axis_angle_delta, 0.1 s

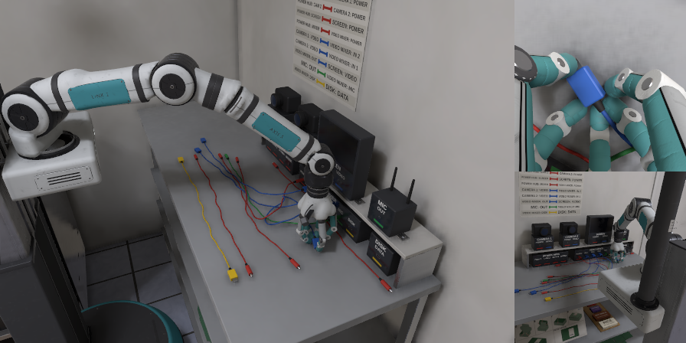R 691 -310 16, -1 -8 -100, 25 96 -8, 25, tips 0 -44 147, 19 -6 147, 6 7 147, -6 7 147, -19 -6 147. Base. Camera 211 -987 755, 34 77 -53, 92 -40 0

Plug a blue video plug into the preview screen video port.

position: 0.0 0.1 0.1; rotation: -1.00 0.09 0.00 6.8; gripper: 2.3; thumb: 0.0 0.0 0.0; index: 0.0 0.0 0.1; middle: -0.3 -0.1 -0.1; ring: 0.1 -0.1 0.0; little: 0.0 0.0 0.0
base: 0.0 0.0 0.0
